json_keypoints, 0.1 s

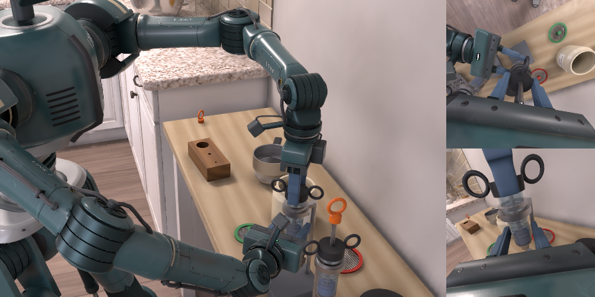R 543 54 164, 17 97 -14, 98 -17 0, 42. L 544 54 248, 0 0 -100, 2 100 0, 44. Base. Camera 687 -806 847, -28 82 -51, 95 32 0
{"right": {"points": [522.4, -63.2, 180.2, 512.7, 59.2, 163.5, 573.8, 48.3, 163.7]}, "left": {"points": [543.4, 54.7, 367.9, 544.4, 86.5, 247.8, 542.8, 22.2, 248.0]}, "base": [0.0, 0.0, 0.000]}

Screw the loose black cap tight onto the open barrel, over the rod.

{"right": {"points": [522.1, -63.1, 180.5, 512.4, 59.3, 163.8, 573.5, 48.5, 164.1]}, "left": {"points": [544.2, 55.2, 367.9, 530.8, 79.6, 247.8, 556.4, 29.6, 247.9]}, "base": [-0.3, 0.1, 0.000]}
